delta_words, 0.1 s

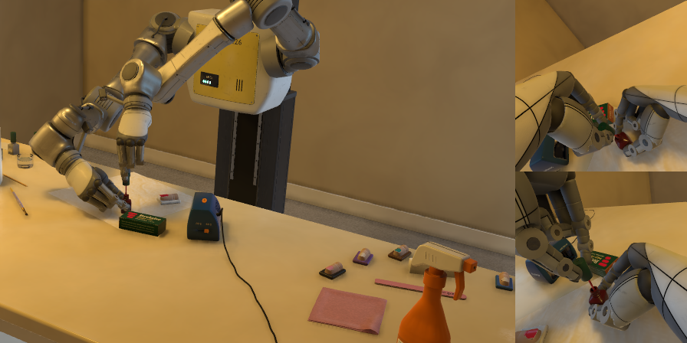R -258 614 1506, 79 59 15, 19 0 -98, 8, tips 16 34 134, 17 68 135, 7 48 68, -11 47 60. L -256 543 1505, 1 100 -4, -7 4 100, 2, tips 16 -37 134, 18 -63 135, 7 -49 68, -11 -46 60. Camera 637, 3 32 95, 100 -8 0

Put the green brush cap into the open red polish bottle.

R close 8t500516495i502485495m500500500r500500500 L down 12 close 2t502483494i503517494m500500500r500501501
